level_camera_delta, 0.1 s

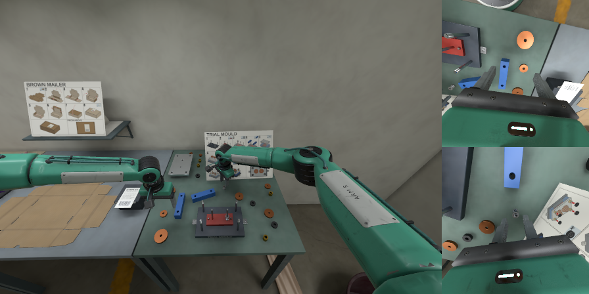R 20 655 556, 1 100 0, -59 0 81, 34. L -243 563 355, 0 100 0, -100 0 -2, 84. Base. Camera 717, 0 59 81, 100 0 0

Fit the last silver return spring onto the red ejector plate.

R500512500500500500500 L500500500 B500500500
